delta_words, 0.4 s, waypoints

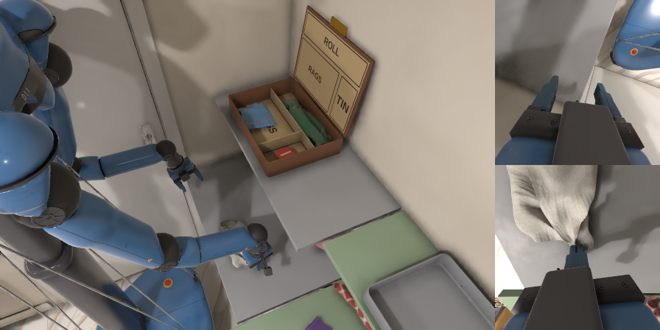R -23 1182 536, 1 100 0, 84 -1 54, 2. L -283 1074 846, 24 97 9, -87 26 -43, 71. Base. Camera 1196, -4 75 65, 100 5 0

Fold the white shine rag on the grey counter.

R left 1 up 3 tipaway 0 close 2 L right 6 up 1 near 5 tipnear 3 cw 1 close 3 B500500500
